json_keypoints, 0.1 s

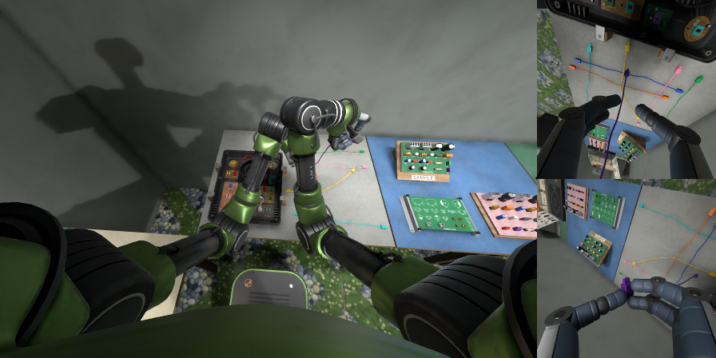R 514 -220 386, 22 -55 -81, -38 71 -59, 1, tips 0 -8 127, 12 14 131, -12 8 131. L 565 -73 205, -7 -43 -90, 98 15 -15, 27, tips 0 21 145, 12 -16 146, -12 -31 147. Base. Camera 102 4 802, 52 3 -85, 6 -100 0
{"right": {"points": [488.4, -153.5, 482.7, 518.5, -227.2, 392.2, 510.3, -211.9, 379.5], "thumb": [0.0, -7.7, 126.7], "index": [11.5, 13.8, 130.8], "middle": [-11.5, 8.0, 130.7]}, "left": {"points": [572.9, -21.5, 313.1, 587.5, -69.6, 201.7, 541.6, -76.7, 208.6], "thumb": [0.0, 20.6, 145.3], "index": [11.5, -16.1, 146.4], "middle": [-11.5, -30.7, 146.7]}, "base": [0.0, 0.0, 0.000]}

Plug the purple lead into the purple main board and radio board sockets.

{"right": {"points": [486.0, -155.1, 482.7, 515.2, -228.7, 391.9, 507.6, -214.4, 380.2], "thumb": [0.0, -5.7, 126.7], "index": [11.5, 10.8, 128.8], "middle": [-11.5, 3.3, 128.2]}, "left": {"points": [577.3, -79.7, 262.4, 587.4, -118.2, 146.8, 541.1, -121.0, 153.2], "thumb": [0.0, 20.5, 145.3], "index": [11.5, -16.2, 145.9], "middle": [-11.5, -30.3, 146.8]}}
